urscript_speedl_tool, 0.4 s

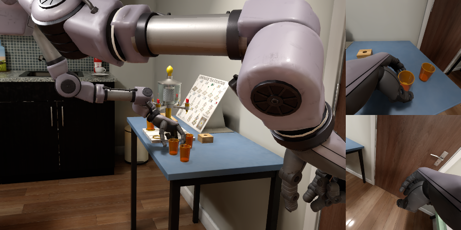R 188 203 407, -5 96 26, 94 -4 34, 19, tips 14 30 125, 22 64 125, 5 63 125, -11 40 66, -27 38 60. L 16 394 1256, 19 76 -62, -96 0 -29, 57, tips 15 -11 125, 24 -83 126, 5 -83 125, -11 -40 66, -27 -38 60. Base. Camera 440, 1 21 98, 100 -3 0

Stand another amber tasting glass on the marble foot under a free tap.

speedl(in_tool([0.000, 0.000, 0.000, 0.00, 0.00, 0.00]), a=5) # right
rq_move(205) # right
set_thumb([0.000, 0.000, 0.000]) # right
set_index([0.000, 0.000, 0.000]) # right
set_middle([0.000, 0.000, 0.000]) # right
set_ring([0.000, 0.000, 0.000]) # right
set_little([0.000, 0.000, 0.000]) # right
speedl(in_tool([0.000, 0.000, 0.000, 0.00, 0.00, 0.00]), a=5) # left
rq_move(137) # left
set_thumb([0.000, -0.015, 0.000]) # left
set_index([-0.001, 0.019, 0.000]) # left
set_middle([0.000, 0.017, 0.000]) # left
set_ring([0.000, 0.000, 0.000]) # left
set_little([0.000, 0.000, 0.000]) # left
set_base([0.000, 0.000, 0.000])
